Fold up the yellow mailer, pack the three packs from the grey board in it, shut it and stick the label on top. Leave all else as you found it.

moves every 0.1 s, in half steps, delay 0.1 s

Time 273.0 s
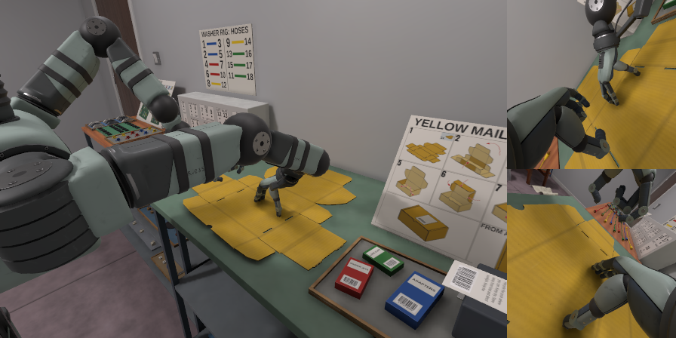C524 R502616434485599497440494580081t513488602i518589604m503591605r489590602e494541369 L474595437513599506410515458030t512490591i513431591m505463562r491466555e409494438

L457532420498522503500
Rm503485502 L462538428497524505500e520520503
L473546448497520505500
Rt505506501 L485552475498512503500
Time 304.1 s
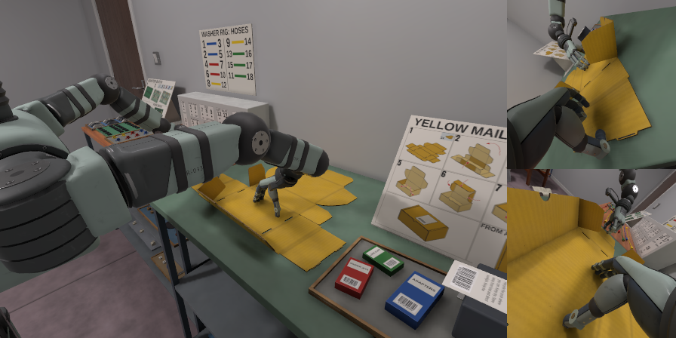C524 R501615433485599496441494580081t513489602i518589604m503590606r489590602e494541369 L453615483515599492416517551030t512490591i513431591m505463562r491466555e385529469

hold
hold
Rt495506500m500491502
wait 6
Rt495507501
hold
L503504502
L506508501
Rt494508502 L507512500500502500500
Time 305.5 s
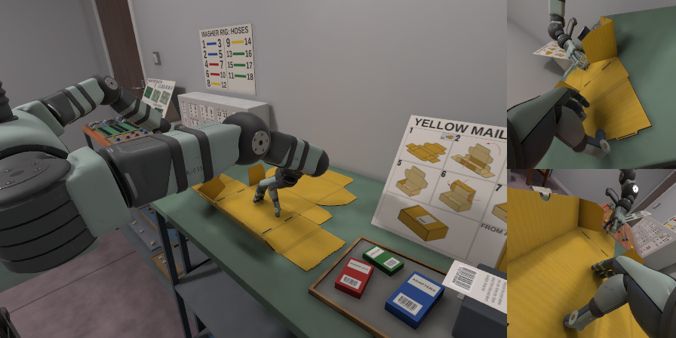C524 R501616433485599496441494580081t513489602i518589604m503590605r489590602e494541369 L453616484515599492416517551030t512490591i513431591m505463562r491466555e385529470

L504514500
L502514501
L502502501
Rm501491503 Lt500501500
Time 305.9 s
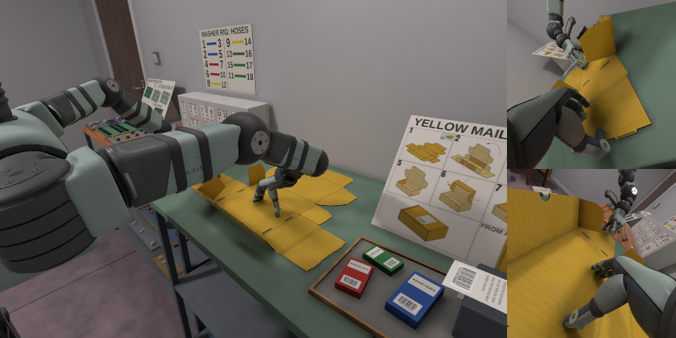C524 R501616433485599496441494580081t512488602i518589604m503589605r489590602e494541369 L454617484515598492416517551030t513490591i513431591m505463562r491466555e386530470

hold
Rt495508501
hold
Rm501491503
Rt494506500
hold
Lt501500500
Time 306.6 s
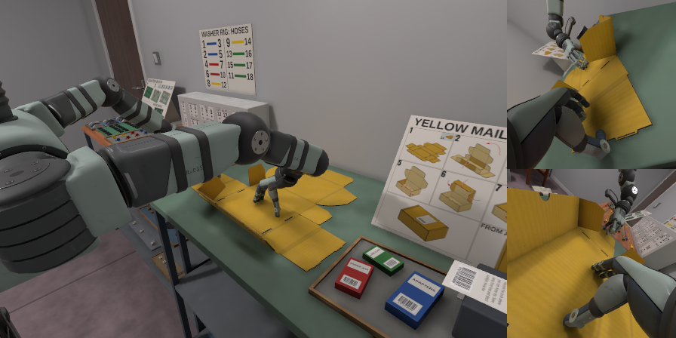C524 R501616433485599496441494581081t513489602i518589604m504590605r489590602e493541369 L454617484515599492416517551030t512490591i513431591m505463562r491466555e386530470

L502502501
L498500508
L491500515
Rt494507501 L489502519
Rm500490503 L490506517
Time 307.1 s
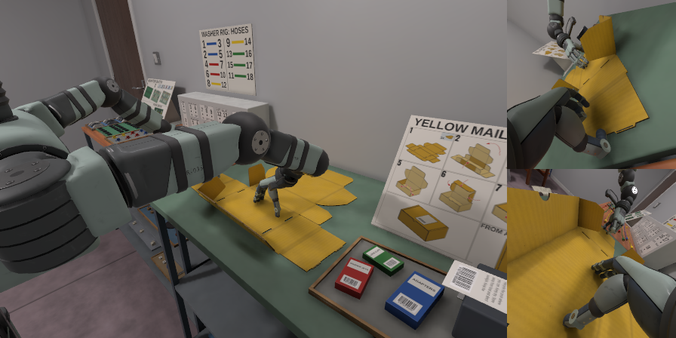C524 R501616433485599496441494581081t513489602i518589604m504590605r489590602e494541369 L452617486515599492416517551030t513490591i513431591m505463562r491466555e385531470

L497506510t499500500
L502506501
L507504492
Rt494507501 L512504488
